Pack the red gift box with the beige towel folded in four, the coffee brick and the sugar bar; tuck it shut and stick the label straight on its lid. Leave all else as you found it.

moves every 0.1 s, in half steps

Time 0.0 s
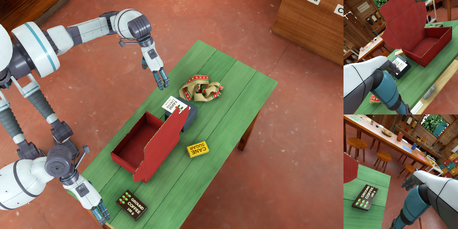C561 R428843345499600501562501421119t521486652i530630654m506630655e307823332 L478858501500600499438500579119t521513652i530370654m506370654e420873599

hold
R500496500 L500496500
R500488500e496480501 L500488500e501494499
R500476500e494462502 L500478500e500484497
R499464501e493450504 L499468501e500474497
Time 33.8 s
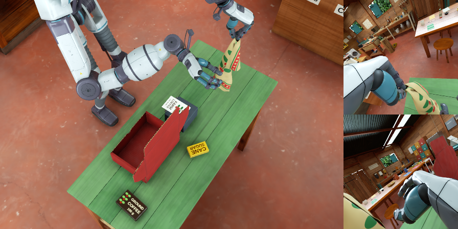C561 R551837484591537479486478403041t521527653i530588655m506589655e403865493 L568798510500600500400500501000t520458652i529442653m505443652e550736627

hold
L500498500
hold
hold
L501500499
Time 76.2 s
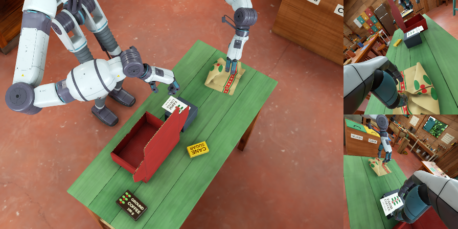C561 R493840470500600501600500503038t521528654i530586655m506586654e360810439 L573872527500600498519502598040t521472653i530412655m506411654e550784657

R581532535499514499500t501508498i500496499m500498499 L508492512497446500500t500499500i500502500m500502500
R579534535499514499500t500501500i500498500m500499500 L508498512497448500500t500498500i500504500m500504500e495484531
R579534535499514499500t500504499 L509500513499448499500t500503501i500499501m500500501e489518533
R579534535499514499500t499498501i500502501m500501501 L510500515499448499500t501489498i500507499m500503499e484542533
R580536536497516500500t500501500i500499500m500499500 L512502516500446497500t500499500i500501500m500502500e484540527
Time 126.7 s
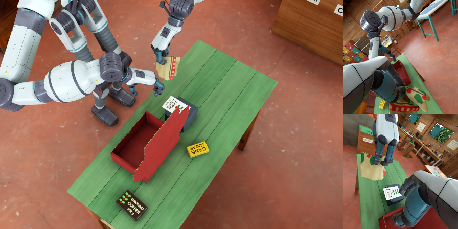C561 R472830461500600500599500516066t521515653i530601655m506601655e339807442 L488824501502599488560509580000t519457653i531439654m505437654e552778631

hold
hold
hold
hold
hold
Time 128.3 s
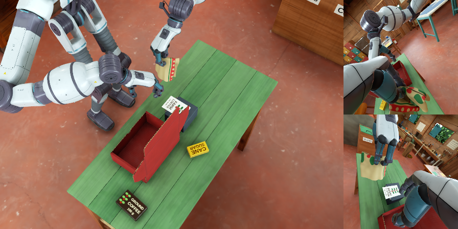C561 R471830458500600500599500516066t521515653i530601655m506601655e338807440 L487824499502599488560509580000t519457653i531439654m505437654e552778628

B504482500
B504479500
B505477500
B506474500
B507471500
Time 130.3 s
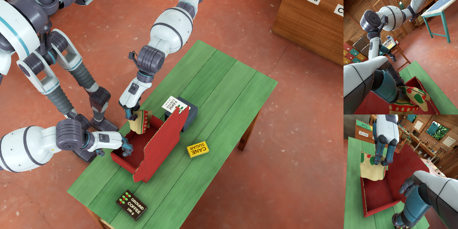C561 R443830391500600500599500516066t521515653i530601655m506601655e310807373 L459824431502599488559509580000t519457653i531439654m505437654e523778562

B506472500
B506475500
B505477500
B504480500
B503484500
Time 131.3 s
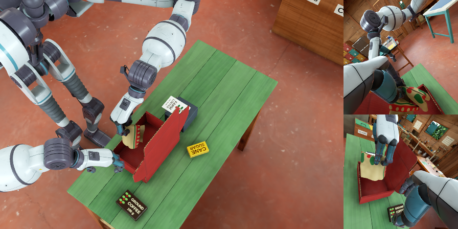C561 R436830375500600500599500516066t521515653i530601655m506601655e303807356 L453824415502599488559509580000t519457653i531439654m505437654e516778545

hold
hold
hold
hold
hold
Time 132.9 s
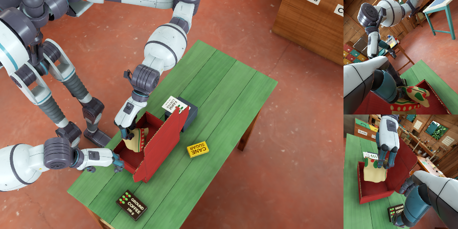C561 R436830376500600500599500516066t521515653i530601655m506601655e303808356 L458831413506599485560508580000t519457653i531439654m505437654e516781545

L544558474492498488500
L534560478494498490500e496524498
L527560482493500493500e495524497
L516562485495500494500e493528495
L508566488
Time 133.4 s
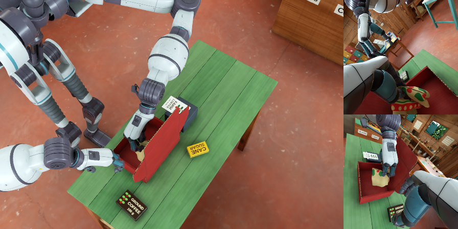C561 R436830376500600500599500516066t521515653i530601655m506601655e303807356 L466847407512597481560508580000t519457653i531439654m505437654e515788544

L503564492
L502560496499500499500
L501554499
L501552504
L504548510
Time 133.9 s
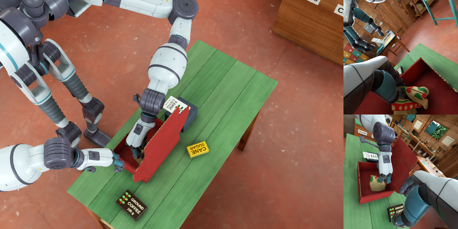C561 R436830376500600500599500516066t521515653i530601655m506601655e303807356 L466863406513597480560509580000t519457653i531439654m505437654e512797544

L507542517499500501500e497514518
L515532532497500505500
L520526547497502508500
L522522555497502508500
L522520552497502508500
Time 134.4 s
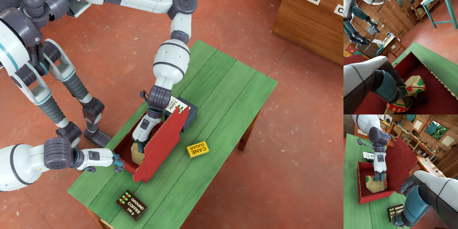C561 R436830376500600500599500516066t521515653i530601655m506601655e303808356 L471871417507597477560514579000t519457653i531439654m505437654e511800555

L520522547499502508500
L517524541501500507500
L515526535505500506500
L514528531507500505500
L512530529507500505500e498498513
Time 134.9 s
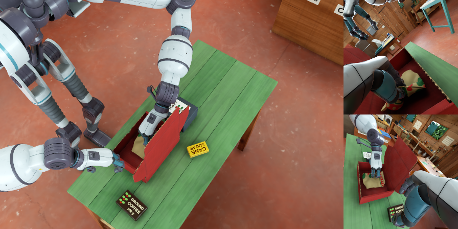C561 R436830376500600500599500516066t521515653i530601655m506601655e303808356 L475878427502598480559515579000t519457653i531439654m505437654e510802565

L510528526508500503500
L508516515
hold
hold
hold
hold
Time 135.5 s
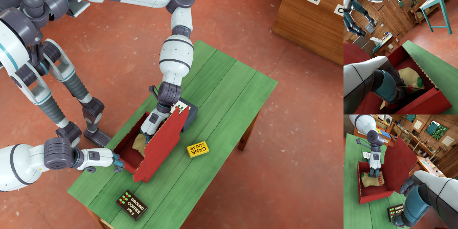C561 R436830376500600500599500516066t521515653i530601655m506601655e303807356 L476881430501599483559513579000t519457653i531439654m505437654e510802567

Lt505470489i498518492m501507497
Lt504485495i499500499m501497499
Lt503501499i500487500m501487500
Lt503508500i501483501m501486500
Lt502512501i500480501m500486501
Lt500509501i500489500m500493501
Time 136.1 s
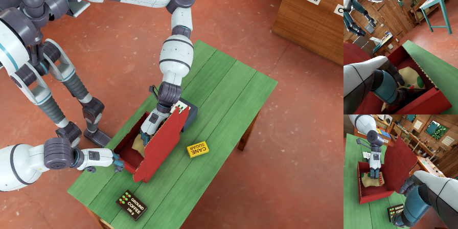C561 R436830376500600500599500516066t521515653i530601655m506601655e303807356 L476881430501599483559513579019t521462653i530422655m506422654e510802567

Lt500503500i500497499
Li500502499
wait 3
Lt500495499i500503499m500502499
Lt501491498i500506499m500503499
Lt501488497i500507498m500504498
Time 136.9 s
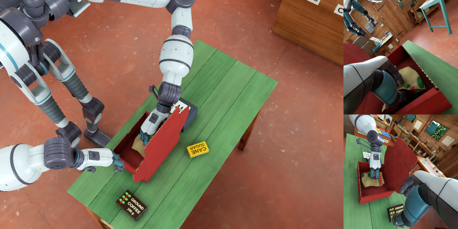C561 R436830376500600500599500516066t521515653i530601655m506601655e303807356 L476881430501599483559513579018t522461652i530422654m506421654e510802567

Lt500504501i500498501m500499501
Li500495501
hold
hold
hold
hold
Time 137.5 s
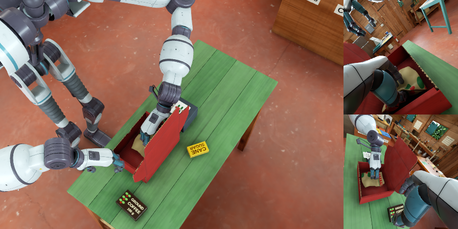C561 R436830376500600500599500516066t521515653i530601655m506601655e303807356 L476881430501599483559513579024t522464653i530420654m506420655e510802567

hold
Rt500496500i500504500m500503500 L499470499t500504500i500496500m500496499
Rt500493500i500507500m500507500 L496438496t500507500i500493500m500493499
Rt500490500i500510500m500510500 L496424493t500510500i500490500m500490500
Rt500489500i500511500m500511500 L496430496t500511500i500489500m500489500e510468502
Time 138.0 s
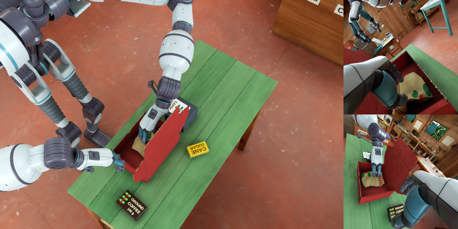C561 R436830376500600500599500516082t521507653i530610655m506610655e303807356 L475868429501598483559514579040t522473653i530412654m506411654e511798567

Rt500490500i500510500m500510500 L501436501t500511500i500489500m500489500e508466506
Rt500493500 L509446510t500511500i500489500m500489500e505470517
L525456531t500511500i500489500m500489500e499476538
R500508497500496500500 L542466556t500512500i500489500m500489500e495478561
R501540480500482500500 L556480576501502501500t500512500i500489500m500489500e487480579
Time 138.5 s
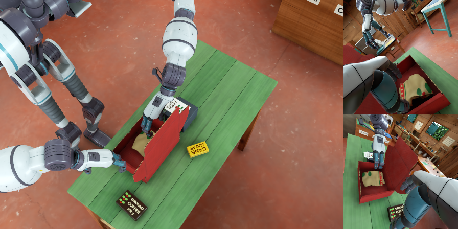C561 R436832375500600500598500519099t521498653i530618655m505618655e303808356 L482856438501598483560513579075t521490653i530394654m506394654e511790575

R502576460500466500500 L565492586501504501500t500512500i500489500m500489500e481484584
R505596448501456499500 L571496589500504500500t500511500i500489500m500489500e475484583
R504602444501454499500 L568498589t500511500i500489500m500489500e474486579
R505598442500454497500 L570496585503504500500t500510500i500493501m500490500e476484569
R505600448500456500500 L571500581503504500500i500494500m500493500e478488557
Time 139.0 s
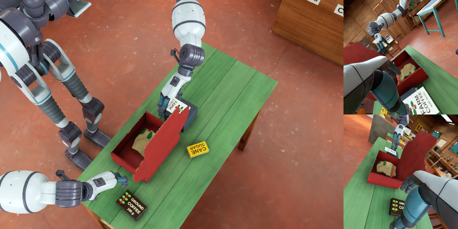C561 R437858361502600502582497557099t521498653i530618655m505618655e306816359 L501854461501598482562513577110t521508653i530377655m506377654e505785597

R514592453499456499500 L577498566501504499500e483490539
R522584459497458500500 L582500548501506499500e493494514
R533562474499474501500 L586504522503512497500e508502482
R542542490 L592508502503518497500e520510453
R550530499 L596508479504522496500e529514427
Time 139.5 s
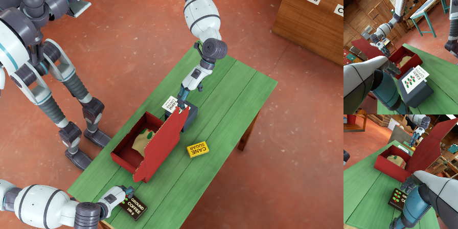C561 R445875354502600503566496575099t521498653i530618655m505618655e323825361 L524855469500598483571512569113t521509653i530375655m506375654e504785599

R555522505 L597510462503522495500e534514409
R549518505 L588514449503522495500e533518396
R535514504 L573516441503522495500e529516391
R518504500 L550518432503520492500e524510394
L526522427503520492500
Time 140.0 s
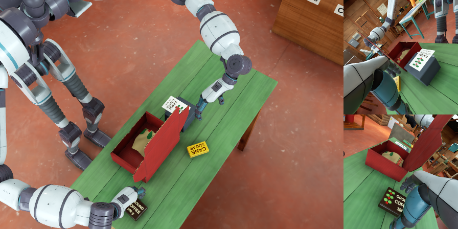C561 R455879354501600503567497574099t521498653i530618655m505618655e334829363 L543859454501599483584508554113t521509653i530375655m506375654e512789572

R499498501 L501526419503518492500
L480530414502518493500
L462534408503518495500e503514409
L451534405503516495500e499512411
L447534403500516494500e493514410
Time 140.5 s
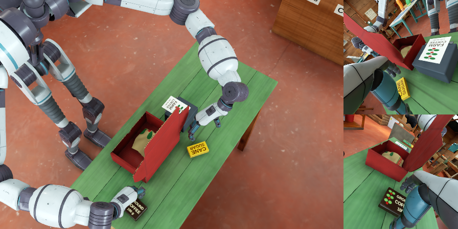C561 R455879355501600502567497574099t521498653i530618655m505618655e333829363 L535867431502599485592504539113t521509653i530375655m506375654e513794547

L448530410500516494500e488514414
L466520447500510497500e492510446
L490506482
L501498501499500499500
L500500503
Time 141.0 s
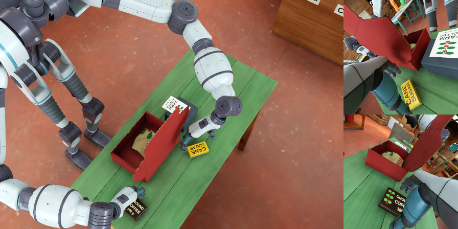C561 R455879355502600502567497574099t521498653i530618655m505618655e333829363 L529871421503599485594502533113t521509653i530375655m506375654e512796534

hold
hold
R501502499
hold
R503500500
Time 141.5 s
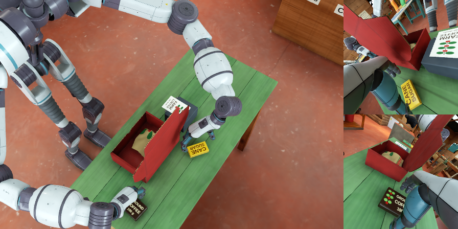C561 R455879354502600502567497574099t521498653i530618655m505618655e334829363 L529871421504599485594502533113t521509653i530375655m506375654e512796535

hold
R500500500
hold
R501510499 L500514500
R503528497 L499536499500498500500
R504542499 L499552499500496500500
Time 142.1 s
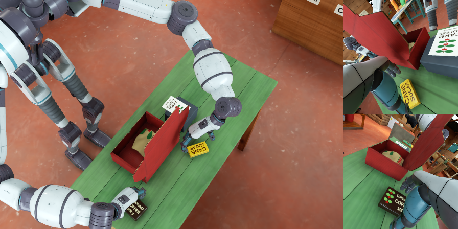C561 R455882354502600502567497574099t521498653i530618655m505618655e334830363 L529874421504599485594502534113t521509653i530375655m506375654e511798534

R501540499 L500548497
R500526500 L501540499
R499512501 L497538500e495512491
L499528501
R500500500 L500512500
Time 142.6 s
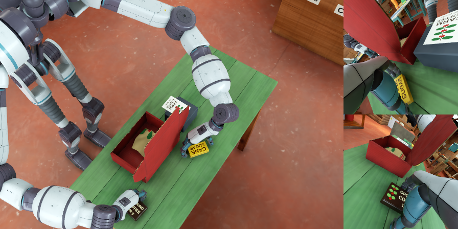C561 R455888354502600502567497574099t521498653i530618655m505618655e335832365 L529885420504599485594502535113t521509653i530375655m506375654e509803532

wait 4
R501500501
hold
hold
hold
Rt500503500i500498500m500497500 Lt500496500i500504500m500504500
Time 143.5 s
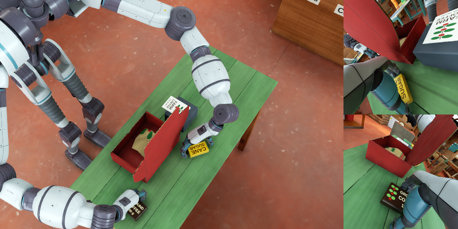C561 R455888354502600502567497574099t521498653i530618655m505618655e335832365 L529886420504599485594502535113t521509653i530375655m506375654e509803532

Rt500505500i500497500m500495500 Lt500495500i500505500m500505500
Ri500497500 Lt500495500i500505500m500505500
Rt500505500i500497500m500495500 Lt500496500i500504500m500505500
Rt500505500i500497500m500495500 Lt500496500i500505500m500505500
Rt500505500i500497500m500495500 Lt500496500i500505500m500505500
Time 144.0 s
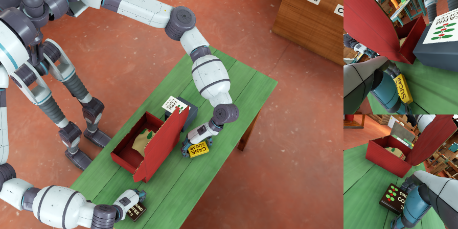C561 R455888354502600502567497574087t521505653i530613655m506610655e335832365 L529886421504599485594502535096t522501653i530384655m506383654e509803532

Rt500505500i500497500m500495500 Lt500496500i500504500m500505500
Rt500505500i500497500m500495500 Lt500496500i500505500m500505500
Rt500505500i500497500m500495500 Lt500496500i500505500m500505500
Rt500505500i500497500m500495500 Lt500496500i500505500m500501500
Rt500505500i500497499m500495499 Lt500501500i500501500m500499500
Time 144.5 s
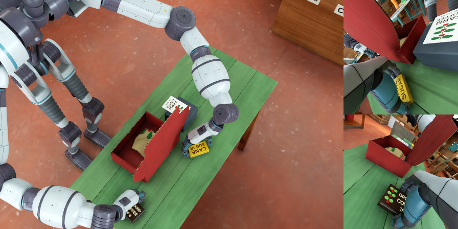C561 R455888354501600502567497574076t521509653i530608655m506604655e335832365 L528885420504599485594502535087t522497653i530389654m506388654e509803532

Rt500505500i500496499m500494499 Lt500495500i500504500m500502500
Rt500501500i500496500m500500499 Lt500488501i500508501m500505500
Ri500494500 Lt500482501i500511501m500507500
Ri500494500m500501500 Lt500483500
Ri500499500 Li500512500
Rt501508500i500497500m500498500
Rt501515500i500493500m500496500 Lm500507500
Rt501519499i499490499m500494499 Li500511500
hold
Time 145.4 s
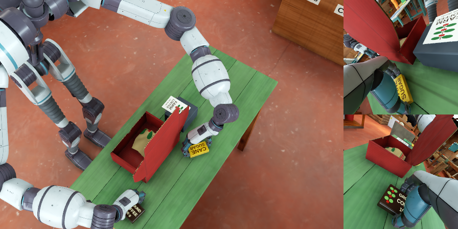C561 R455888354501600502567498574070t521512653i530602654m505602654e335832365 L528885420503599485594502535085t521495654i530390655m506389655e509803532

R501500501t501518498i500488499m500493499
R503500503t501518499
R504500504
hold
R503500503
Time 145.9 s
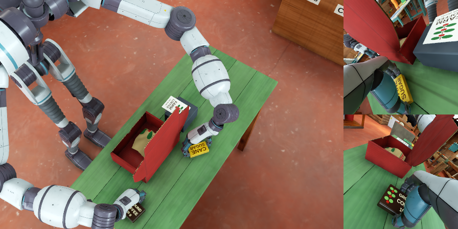C561 R456888355501600502567497574070t521512653i530602654m505602654e335832365 L528885420503599485594502535085t521495654i530390655m506389655e509803532

R503500503
R504502504
hold
R504500502
hold
